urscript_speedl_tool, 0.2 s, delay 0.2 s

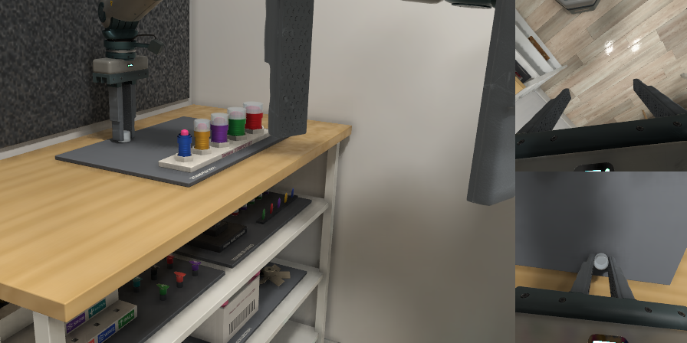R -285 314 1244, 0 100 0, -45 0 -89, 27. L 64 74 298, 0 100 0, 62 0 -79, 128. Base. Camera 341, 1 30 95, 100 -3 0

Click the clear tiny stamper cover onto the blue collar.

speedl(in_tool([0.050, 0.020, -0.142, 0.00, 0.00, 0.00]), a=5) # right
rq_move(255) # right
speedl(in_tool([0.000, 0.000, 0.000, 0.00, 0.00, 0.00]), a=5) # left
rq_move(0) # left
set_base([0.000, 0.000, 0.00])
